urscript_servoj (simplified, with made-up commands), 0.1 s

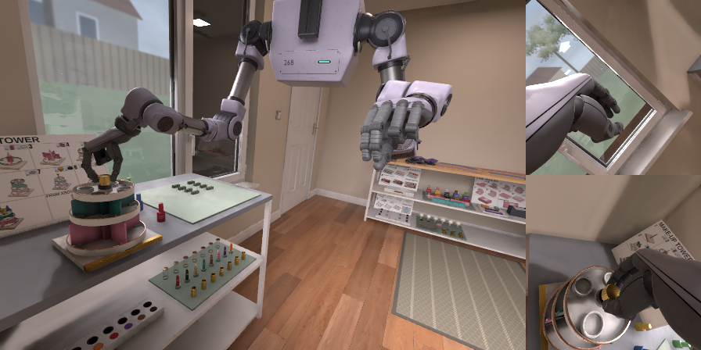R joints 15 6 85 -23 -76 52, 542 -386 195, 1 1 -100, 62 -78 -1, 23, tips 14 27 124, 22 65 126, 5 64 125, -12 43 56, -28 40 51. L joints -8 17 128 30 -48 -20, 504 258 335, 56 -9 -82, -73 42 -54, 15, tips 15 -32 124, 22 -62 125, 5 -62 125, -11 -40 66, -27 -38 60. Torso joints 668. Base. Camera 935 256 390, -88 -40 -24, -43 90 8
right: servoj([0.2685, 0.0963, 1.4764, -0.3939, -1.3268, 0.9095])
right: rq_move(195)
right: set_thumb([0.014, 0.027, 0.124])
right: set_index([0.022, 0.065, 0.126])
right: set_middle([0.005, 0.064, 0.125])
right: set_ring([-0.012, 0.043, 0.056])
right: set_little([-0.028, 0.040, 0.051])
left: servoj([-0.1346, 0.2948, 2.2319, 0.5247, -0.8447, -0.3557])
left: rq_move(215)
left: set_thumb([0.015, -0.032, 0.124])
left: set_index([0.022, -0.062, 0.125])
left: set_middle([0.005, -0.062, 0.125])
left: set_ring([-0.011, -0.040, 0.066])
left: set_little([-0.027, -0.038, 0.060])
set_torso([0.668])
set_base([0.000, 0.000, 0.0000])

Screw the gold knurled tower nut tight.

right: servoj([0.4223, 0.0259, 1.2303, -0.6093, -1.5532, 1.4147])
right: rq_move(233)
right: set_thumb([0.017, 0.043, 0.120])
right: set_index([0.021, 0.056, 0.123])
right: set_middle([0.005, 0.057, 0.122])
right: set_little([-0.027, 0.040, 0.051])
left: servoj([-0.1336, 0.2967, 2.2311, 0.5274, -0.8443, -0.3551])
left: rq_move(214)
left: set_thumb([0.015, -0.032, 0.123])
left: set_index([0.021, -0.062, 0.125])
left: set_ring([-0.012, -0.040, 0.066])
set_base([0.000, 0.000, 0.0003])
